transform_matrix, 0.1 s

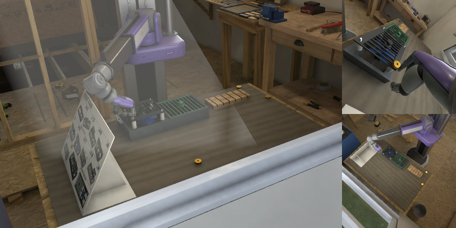R 682 -231 123, 0 0 -100, -18 98 0, 18, tips 15 21 122, 14 72 123, 6 36 87, -9 31 78, -18 32 70. Base. Camera 2049 -363 870, -85 20 -48, 27 96 -7
matrix: -0.985 -0.175 -0.002 0.682 -0.175 0.985 0.002 -0.231 0.002 0.002 -1.000 0.123; gripper: 0.018; thumb: 0.015 0.021 0.122; index: 0.014 0.072 0.123; middle: 0.006 0.036 0.087; ring: -0.009 0.031 0.078; little: -0.018 0.032 0.070
base: 0.000 0.000 0.000

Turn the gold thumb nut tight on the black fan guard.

matrix: -0.985 -0.175 0.003 0.671 -0.175 0.985 -0.004 -0.240 -0.002 -0.004 -1.000 0.123; gripper: 0.016; index: 0.015 0.068 0.123; ring: -0.008 0.031 0.077
